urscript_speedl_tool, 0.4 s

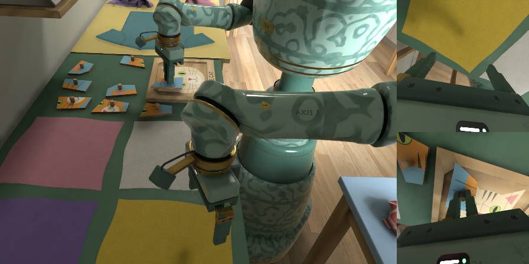R -70 498 849, -1 100 1, -49 -1 87, 12. L 37 443 313, 1 100 0, -35 0 94, 110. Base. Camera 1307, 3 65 76, 100 -5 0

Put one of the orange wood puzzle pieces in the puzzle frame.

speedl(in_tool([-0.094, -0.090, 0.011, 0.00, 0.00, -0.04]), a=5) # right
rq_move(237) # right
speedl(in_tool([0.000, 0.000, 0.000, 0.00, 0.00, 0.00]), a=5) # left
rq_move(0) # left
set_base([0.000, 0.000, 0.000])
